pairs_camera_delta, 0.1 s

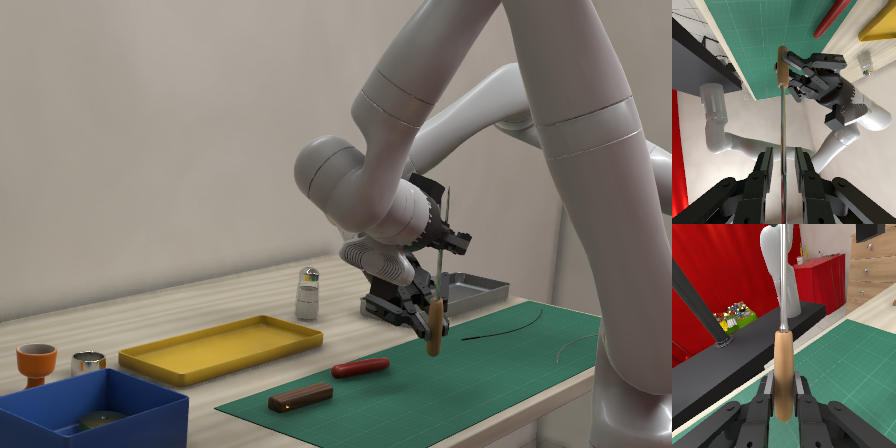R 127 134 1525, 39 57 -72, -92 24 -31, 18. L 127 16 1402, 39 18 90, -83 -35 43, 24. Camera 501, 7 -98 -18

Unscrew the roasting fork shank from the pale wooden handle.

R: position x=+0 y=+0 z=+0 grip=-18 | L: position x=+0 y=+1 z=+1 rotation rx=-0.1 ry=+0.4 rz=+0.6
